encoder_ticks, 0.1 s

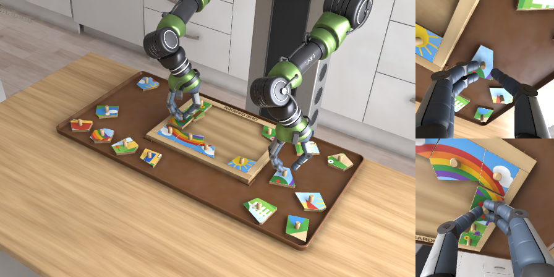R joints -8 -10 87 34 -91 67, 345 -129 54, 3 -6 -100, 46 -88 6, 0, tips 0 -11 145, 12 7 147, -12 6 147. L joints -9 -4 80 -30 -103 -50, 376 229 53, 0 0 -100, -51 86 0, 20, tips 0 19 146, 12 -18 146, -12 -18 146. Torso joints 779. Base. Camera 1420 594 963, -68 -40 -61, -53 85 4
1955,1929,3042,2434,1017,2808,0,0,-11,145,12,7,147,-12,6,147,1946,2001,2963,1703,881,1479,20,0,19,146,12,-18,146,-12,-18,146,779,0,0,2048

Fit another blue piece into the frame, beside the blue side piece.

1954,1929,3042,2433,1019,2809,0,0,-8,145,12,4,146,-12,4,146,1946,2002,2962,1703,882,1479,20,0,19,145,12,-18,146,-12,-18,146,779,0,0,2048
